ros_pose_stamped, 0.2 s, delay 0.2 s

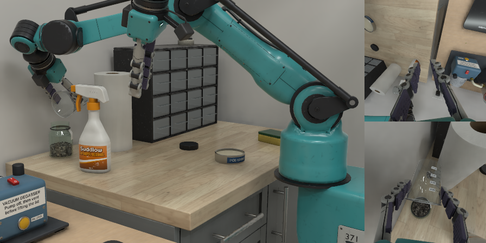R 139 -878 158, -66 -21 -72, -19 98 -11, 71. L 334 -438 259, -22 -36 -91, 91 26 -32, 27. Camera 1080 199 377, -80 -57 -20, -58 81 0
right_pose: {position: {x: 0.1391, y: -0.8779, z: 0.1585}, orientation: {x: 0.071, y: -0.925, z: 0.085, w: 0.362}}
right_gripper: {position: 0.0708}
left_pose: {position: {x: 0.3343, y: -0.4379, z: 0.2586}, orientation: {x: 0.570, y: 0.793, z: -0.214, w: 0.015}}
left_gripper: {position: 0.0265}

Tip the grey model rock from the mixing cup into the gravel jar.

right_pose: {position: {x: 0.1507, y: -0.8776, z: 0.1597}, orientation: {x: 0.027, y: -0.868, z: 0.073, w: 0.491}}
right_gripper: {position: 0.0666}
left_pose: {position: {x: 0.3343, y: -0.4379, z: 0.2586}, orientation: {x: 0.570, y: 0.793, z: -0.214, w: 0.016}}
